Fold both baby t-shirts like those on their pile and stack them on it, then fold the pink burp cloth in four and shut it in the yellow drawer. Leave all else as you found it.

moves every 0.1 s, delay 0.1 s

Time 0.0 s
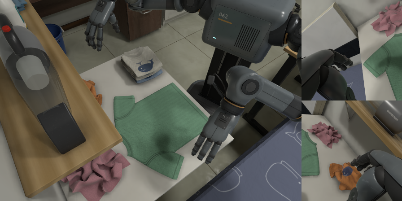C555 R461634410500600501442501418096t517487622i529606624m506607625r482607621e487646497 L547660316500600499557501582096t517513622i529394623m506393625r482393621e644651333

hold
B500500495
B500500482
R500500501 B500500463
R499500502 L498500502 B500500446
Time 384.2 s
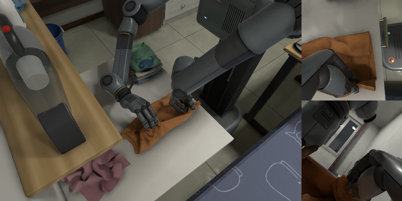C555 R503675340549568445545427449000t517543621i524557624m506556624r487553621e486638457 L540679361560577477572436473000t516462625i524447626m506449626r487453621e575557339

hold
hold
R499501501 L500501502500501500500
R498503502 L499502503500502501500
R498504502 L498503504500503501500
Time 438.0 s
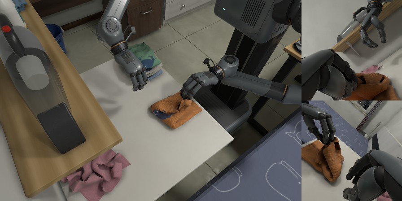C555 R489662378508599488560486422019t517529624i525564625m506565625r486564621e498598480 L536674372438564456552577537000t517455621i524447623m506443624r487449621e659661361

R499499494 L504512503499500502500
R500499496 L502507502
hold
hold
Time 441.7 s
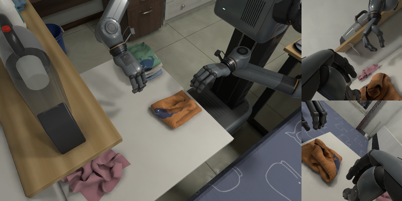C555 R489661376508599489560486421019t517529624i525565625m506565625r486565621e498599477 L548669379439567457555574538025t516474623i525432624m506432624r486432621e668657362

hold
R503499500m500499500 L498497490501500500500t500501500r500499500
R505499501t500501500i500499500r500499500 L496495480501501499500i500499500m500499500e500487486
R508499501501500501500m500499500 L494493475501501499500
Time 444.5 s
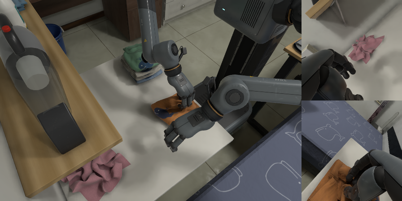C555 R535681371500600500561500421010t517534623i525560624m506560624r486558621e502594465 L524657318487599494589514543046t517485623i526422624m506421625r485422621e644612330

Rt500503499m500498500r500497500 L500500500
R500500500t500499500i500501500
Rt499497501m500500501
hold
Rt500497501i500501501
hold
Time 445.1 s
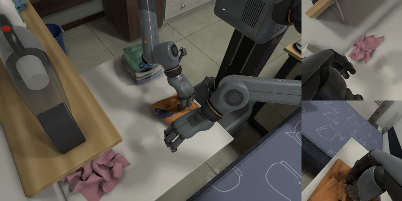C555 R535682371500600500561500421007t517536623i525560624m506559625r487555621e502594464 L524657318487599494589514543046t517485623i526422624m506421625r485422621e644612330

R500499501
hold
Rr500499500
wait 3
R500501500t500499501
R500502500t500498501i500501500m500501500r500502500
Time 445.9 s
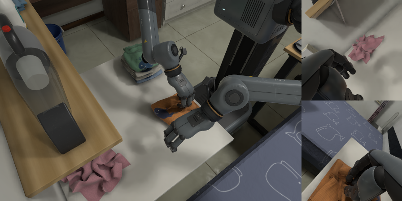C555 R535682371500600500561500421008t517535623i525560624m506559625r487554621e502594465 L524657318487599494589514543046t517485623i526422624m506421625r485422621e644612330

R501503500t500495500i500505500m500505500r499509500
R501503500t500497500i500502500m500503500r499508500
R500502500t500493500i501507500m500508500r499509500
R500502500t500497500i500502500m500503500r500504500
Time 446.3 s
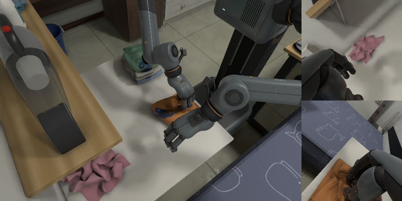C555 R535683371500600500561500421015t517531623i525563624m506562625r486562621e502595464 L524657318487599494589514543046t517485623i526422624m506421625r485422621e644612330

Rt500493500i501507500m500507500r499508500
R500502501t500498500i500502500m500502500r500503500
Rt500493500i501507500m500507500r499507500
R500502500t500497500i500502500m500502500r500502500
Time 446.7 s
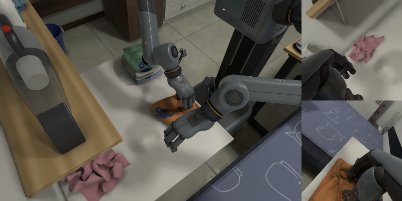C555 R535684371500600500561500421027t517526623i525568624m506569625r485568621e502595464 L524657318487599494589514543046t517485623i526422624m506421625r485422621e644612330

Rt500493500i501507500m500507500r499507500
R501501500t500493500i501507500m500507500r499507500
hold
hold
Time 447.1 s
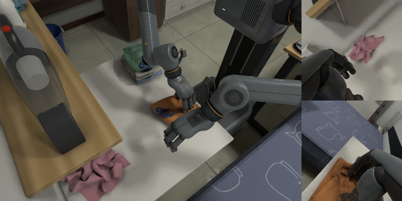C555 R535685371500600500561500421042t517518623i526576624m506577625r485576621e502596464 L524657318487599494589514543046t517485623i526422624m506421625r485422621e644612330

hold
Rt500497500i500502500m500501500r500502500
Rt500496500i500503500m500503500r500503500
R500501500
hold
Rt500498500i500502500m500502500r500502500
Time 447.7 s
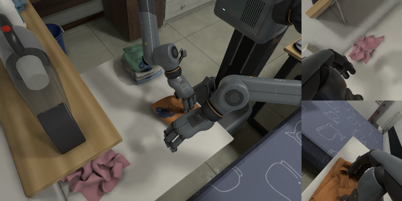C555 R535685371500600500561500421051t517513623i527580624m506580625r484580621e502596464 L524657318487599494589514543046t517485623i526422624m506421625r485422621e644612330

Rt500497500i500503500m500503500r500503500
hold
hold
Rt500498500i500502500m500502500r500502500
R500501501t500497500i500503500m500503500r500503500
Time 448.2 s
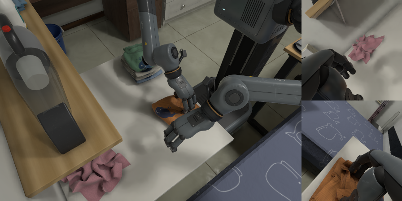C555 R535685371500600500561500421056t517511623i527583624m506583625r484583621e502596464 L524657318487599494589514543046t517485623i526422624m506421625r485422621e644612330

Rt500497500
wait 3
Rt500498500i500502500m500502500r500502500
Rt500497500i500503500m500503500r500503500
R501501500t500497500m500503500
Rr500502500
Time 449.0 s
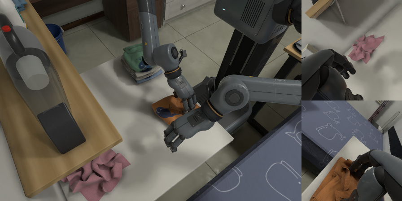C555 R535685372500600500561500421064t517507623i527587624m506587624r484587621e502596464 L524657318487599494589514543046t517485623i526422624m506421625r485422621e644612330

Rt500498500i500501500m500502500r500502500
Rt500497500i500503500m500503500r500503500
Rt500497500m500503500
hold
hold
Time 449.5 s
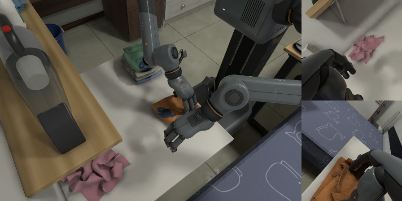C555 R536685371500600500561500421071t517503624i528591624m506590624r483591621e502596464 L524657318487599494589514543046t517485623i526422624m506421625r485422621e644612330

hold
Rt500498500i500502500m500502500r500502500
Rt500497500i500503500m500504500r500503500
Rt500497500m500503500r500503500
hold
Rt500498500i500502500m500503500r500502500
Rt500497500i500503500m500505500r500503500
hold
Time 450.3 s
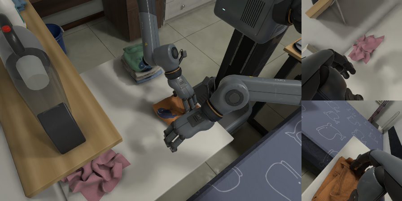C555 R536685371500600500561500421080t517498624i528595625m506595624r483595621e502596464 L524657318487599494589514543046t517485623i526422624m506421625r485422621e644612330

Rm500503500
Rm500501500
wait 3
R500495500i500501500r500501500
R500489501t500499500
R500485501r500501500
